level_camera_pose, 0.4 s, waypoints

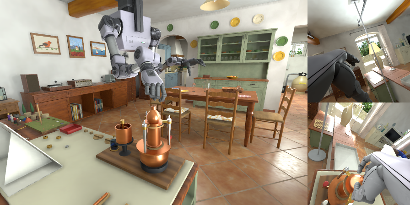R 10 154 622, 0 100 -1, 41 -1 -91, 13, tips 16 26 109, 23 66 110, 5 44 74, -11 40 66, -27 37 59. L 316 41 1149, 27 71 -65, -62 65 44, 96, tips 15 12 123, 26 -105 124, 5 -106 125, -16 -106 122, -40 -102 103. Base. Camera 467, 0 25 97, 100 1 0
R502539406500600499541499409013t500500500i500500500m500500500r500500500l500500500 L579510537527571435438565544096t500500500i500500500m500500500r500500500l500500500 B500500500

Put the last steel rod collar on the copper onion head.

R470539423500600499520499402013i500501500r500500499
